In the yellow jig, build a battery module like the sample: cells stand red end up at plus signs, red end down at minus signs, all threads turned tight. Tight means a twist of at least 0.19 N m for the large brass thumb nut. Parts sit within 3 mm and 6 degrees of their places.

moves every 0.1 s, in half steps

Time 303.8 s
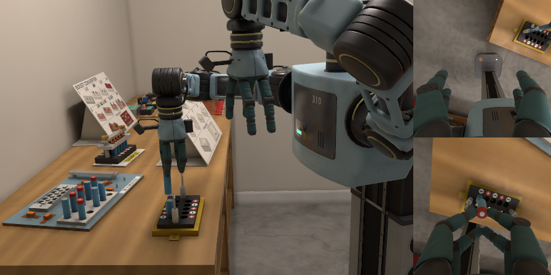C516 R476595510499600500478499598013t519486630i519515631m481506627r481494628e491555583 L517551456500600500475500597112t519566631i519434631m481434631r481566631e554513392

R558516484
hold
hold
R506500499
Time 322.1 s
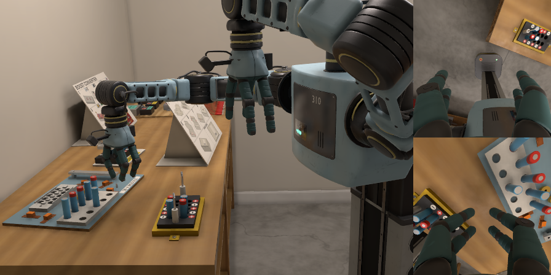C516 R434604533502600500427501569023t519480631i519520631m481519631r481481631e491557583 L516551456500600500475500597112t519566631i519434631m481434631r481566631e554513392

R397532539502502504500
R420532532
R450524521
hold
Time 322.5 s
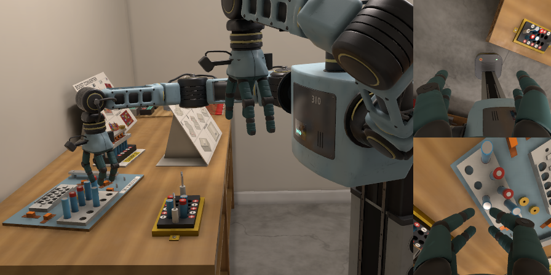C516 R419608539501600500428501569023t519480631i519520631m481519631r481481631e487558574 L516551456500600500475500597112t519566631i519434631m481434631r481566631e554513392

hold
hold
hold
hold
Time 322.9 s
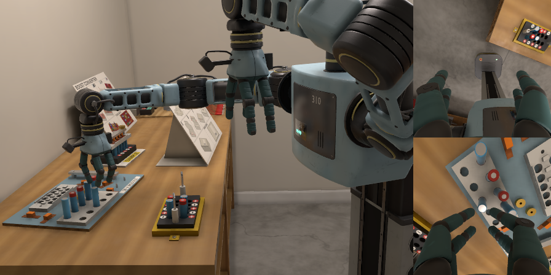C516 R418609539500600500428500569023t519480631i519520631m481519631r481481631e487558573 L517551456500600500475500597112t519566631i519434631m481434631r481566631e554513392

R502518500t500498500i500502500m500503500r500498500
R502536500500502500500
R502536500m500502500
hold
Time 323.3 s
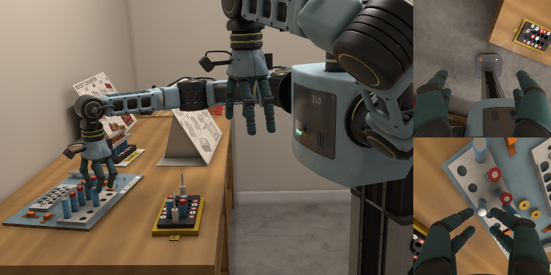C516 R418614539500600500428500570027t519479631i519522631m481521631r481479631e487559572 L516551456500600500475500597112t519566631i519434631m481434631r481566631e554513392

hold
hold
hold
R506498499t500504500i500495500m500495500r500504500
hold
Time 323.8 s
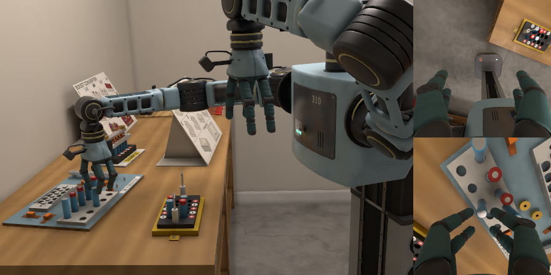C516 R418614539500600500429500570025t519479631i519521631m481521631r481479631e487560572 L517551456500600500475500597112t519566631i519434631m481434631r481566631e554513392

Rt500504500r500504500
R504498500t500504500i500495500m500495500r500504500
Rt500504500i500495500m500496500r500504500
Rt500501500i500498500m500498500r500501500
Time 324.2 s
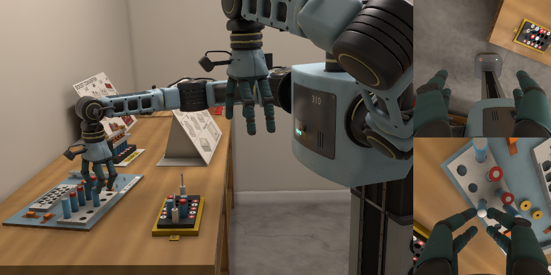C516 R418614539500600500429500570015t519484631i519516631m481514631r481485631e487560573 L517551456500600500475500597112t519566631i519434631m481434631r481566631e554513392

Rt500504498i500493497m500494497r500506497
Rt500508497i500487494m500488495r500511495
R504492500t500510496i500485493m500486494r500514494
R504482500m500491496r500510496
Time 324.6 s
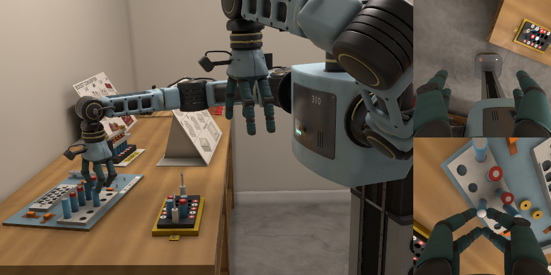C516 R418614539500600500429500570013t519485630i519514630m481506627r481493627e487560573 L516551456500600500475500597112t519566631i519434631m481434631r481566631e554513392

R504470500t500510496i500485494m500493497
R506462499500498500500
R525458493500492500500
R550458485500482500500
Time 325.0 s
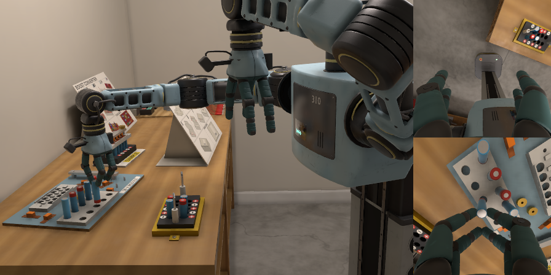C516 R420609539500600500427500568013t519485630i519514630m481505627r481493627e487558574 L516551456500600500475500597112t519566631i519434631m481434631r481566631e554513392

R581458478500472500500
R605458473500462500500
R624458467500456500500
R637460464500450498500
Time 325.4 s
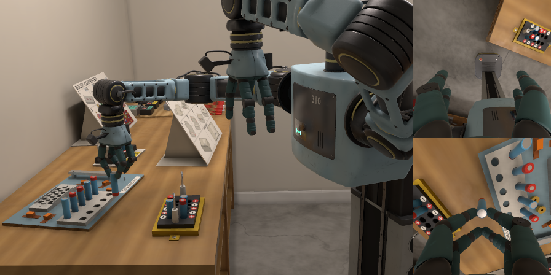C516 R435602534499600500415499552013t519485630i519514630m481505627r481493627e492557584 L517551457500600500475500597112t519566631i519434631m481434631r481566631e554513392

R645464461500448498500
R645468459500448498500
R641476461500450498500e521490532
R631482464498452496500
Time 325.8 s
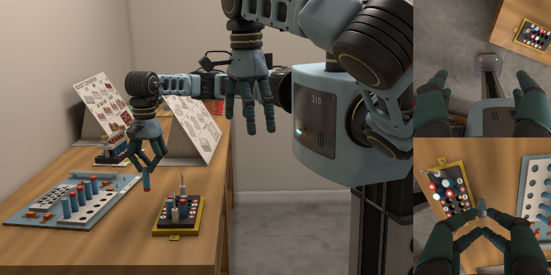C516 R457597528498600500404498527013t519485630i519514630m481505627r481493627e496556592 L517551456500600500475500597112t519566631i519434631m481434631r481566631e554513392

R610490469500460496500
R587496475500468496500
R556500484500480498500
R531500491
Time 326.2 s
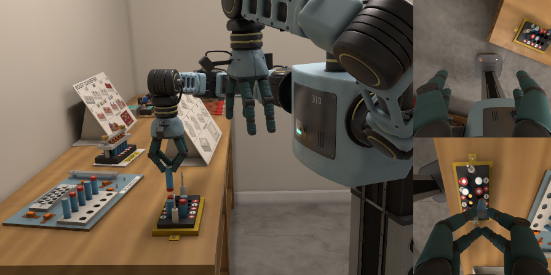C516 R470597524499600501401499510013t519485630i519514630m481505627r481493627e498555594 L517551456500600500475500597112t519566631i519434631m481434631r481566631e554513392

hold
hold
hold
hold
R502516500500500498500
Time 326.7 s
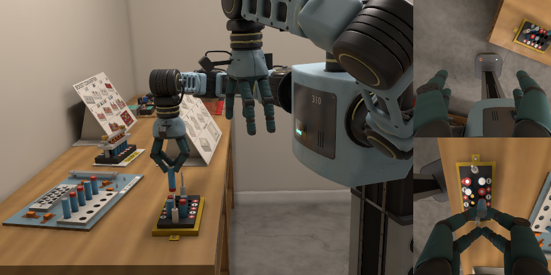C516 R471597524500600500400500509013t519485630i519514630m481505627r481493627e498555594 L517551456500600500475500597112t519566631i519434631m481434631r481566631e554513392

R502538500
R500564502
R502578500
R502570500
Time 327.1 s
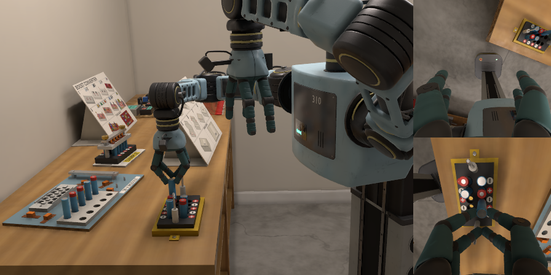C516 R471607524501600501400501509013t519485630i519514630m481505627r481493627e498558595 L516551456500600500475500597112t519566631i519434631m481434631r481566631e554513392

R504552500
R502538500
R502532500
R502522500
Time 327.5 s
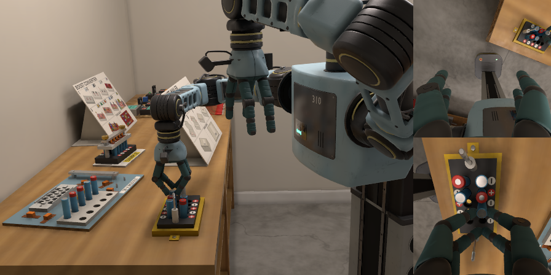C516 R471613524501600500400500509013t519485630i519514630m481505627r481493627e499561595 L517551456500600500475500597112t519566631i519434631m481434631r481566631e554513392

hold
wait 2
Rt500507498i500488496m500495498r500505498
R502498498t500502499i500496498m500498499r500502499
Rt500499500i500501500m500501500r500499500
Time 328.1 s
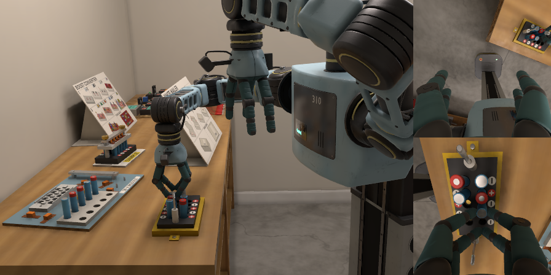C516 R471614524500600500400500509014t519485630i519515631m481506628r481493627e499561595 L517551456500600500475500597112t519566631i519434631m481434631r481566631e554513392

R502494498t500497500i500503500m500503500r500497500
R502476500t500495500i500505500m500505500r500495500
R498456502t500491500i500508500m500513502r500489502
R482450514500506502500t500494501m500513503r500488503
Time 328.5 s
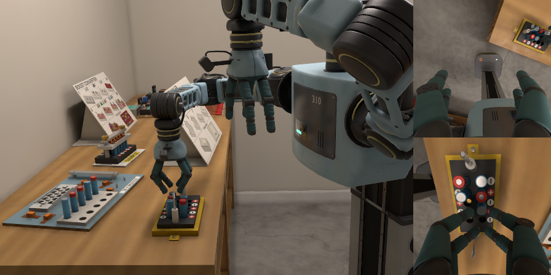C516 R471610524500600500400500509027t519477630i519521631m481514629r481486628e499560595 L517551456500600500475500597112t519566631i519434631m481434631r481566631e554513392

R459454528500512500500m500511503r500490503
R433460545500520500500m500507502r500493502
R409464559500526500500
R392474571500530500500m500503500
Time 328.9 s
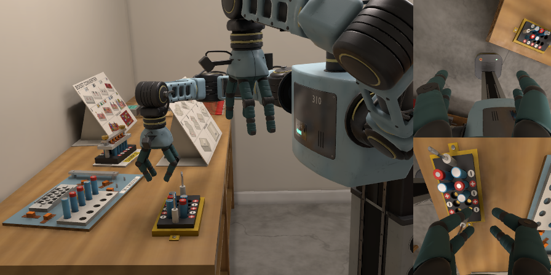C516 R460604531501600500402501520032t519476631i519524631m481522631r481477631e499558596 L517551456500600500475500597112t519566631i519434631m481434631r481566631e554513392

R381480578500534502500
R375490581500536502500r500499500
R373496583502538502500
R371504583502538502500
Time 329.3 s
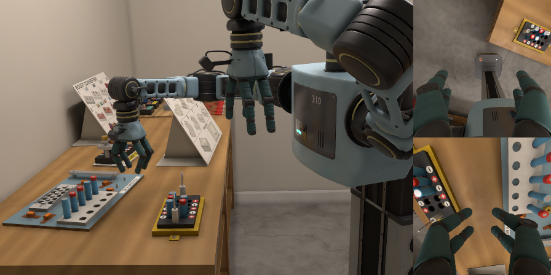C516 R439602544501600499408501539032t519476631i519524631m481524631r481476631e498557594 L517551457500600500475500597112t519566631i519434631m481434631r481566631e554513392

R371508583502536502500
R377518577502534502500
R386526572502532504500
R405532560502528504500
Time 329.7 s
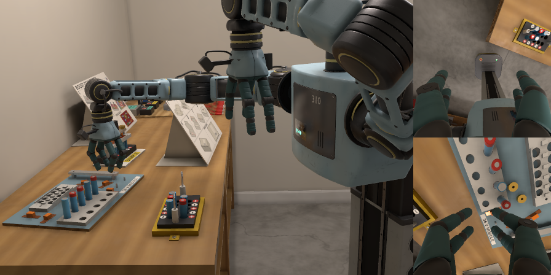C516 R420606556502600499417502555032t519476631i519524631m481524631r481476631e492557585 L516551457500600500475500597112t519566631i519434631m481434631r481566631e554513392

R426532549504522504500
R454522531
hold
R493504505502502502500
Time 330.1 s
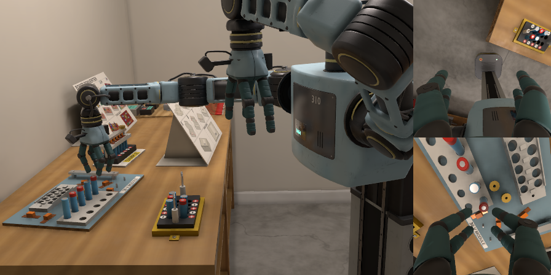C516 R412609561501600500421501561032t519476631i519524631m481524631r481476631e488557575 L516551456500600500475500597112t519566631i519434631m481434631r481566631e554513392

hold
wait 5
R504496498
hold
hold
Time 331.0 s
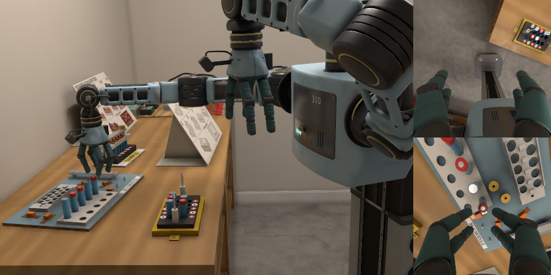C516 R412609561500600500421500561032t519476631i519524631m481524631r481476631e487557574 L517551457500600500475500597112t519566631i519434631m481434631r481566631e554513392

R504516500t500511500i500489500m500489500r500511500
R502534500500502502500t500504499i500496499m500496499r500505499
R502534500t500504500i500497500m500497500r500503500
Rt500505500i500496500m500496500r500505500
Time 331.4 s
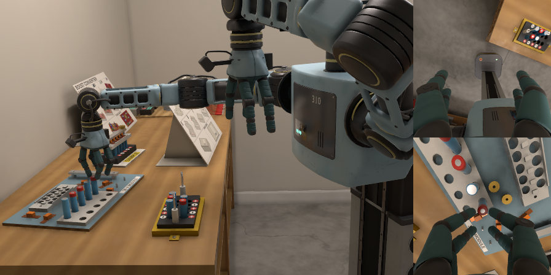C516 R411613561500600500422500562021t519482631i519519630m481519631r481482631e488558574 L517551456500600500475500597112t519566631i519434631m481434631r481566631e554513392

Rt500504500i500497500r500504500
Rt500504500i500496500r500504500
Rt500502499i500498499
Rt500506498i500492498m500493498r500507498
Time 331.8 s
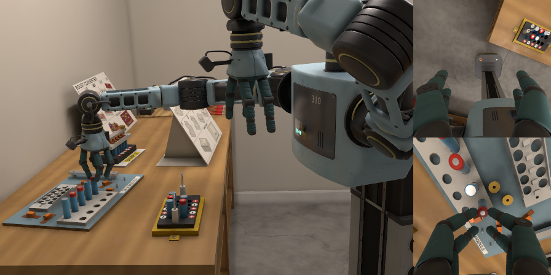C516 R411614561500600500422500562015t519485631i519517631m481515631r481486631e488559574 L517551456500600500475500597112t519566631i519434631m481434631r481566631e554513392

R504488498t500510496i500486495m500488495r500512495
R504474498t500510496i500484494m500487494r500513494
R504456498t500511496i500483494m500490495r500511495
R506442497m500493497r500507497
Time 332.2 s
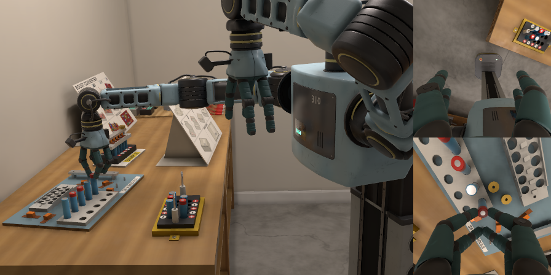C516 R411611561500600500422500562013t519487631i519516631m481507627r481494627e488558575 L516551457500600500475500597112t519566631i519434631m481434631r481566631e554513392

R523442488
R547446475
R575452460
R600452448500500498500e536492576
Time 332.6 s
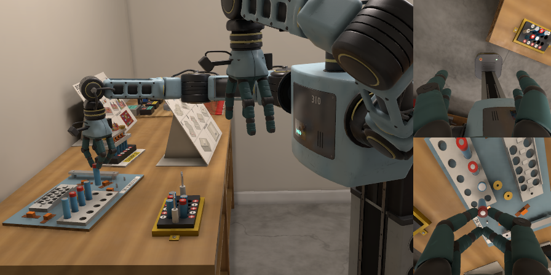C516 R416603558499600500422499562013t519487631i519516631m481507628r481494628e490555581 L516551456500600500475500597112t519566631i519434631m481434631r481566631e554513392

R619456438t500510497i500485494m500495498r500506498e538490574
R632462430t500509497r500505498
R637470426
R639474424t500508497i500487495m500497499r500503499
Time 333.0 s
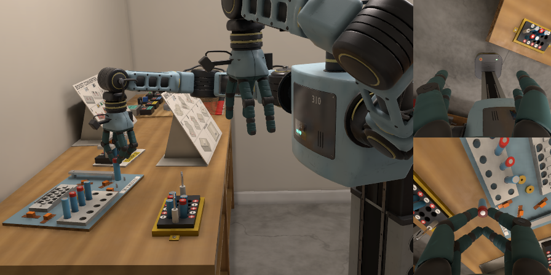C516 R435596548499600500422499562013t519487631i519516631m481507628r481494628e497554593 L517551457500600500475500597112t519566631i519434631m481434631r481566631e554513392

R639480424t500507497i500489496m500498499r500502499
R639484424t500506498i500490497m500499500r500501500
R639488426i500491497m500500499r500500499
R639494426t500506498m500500499r500500499
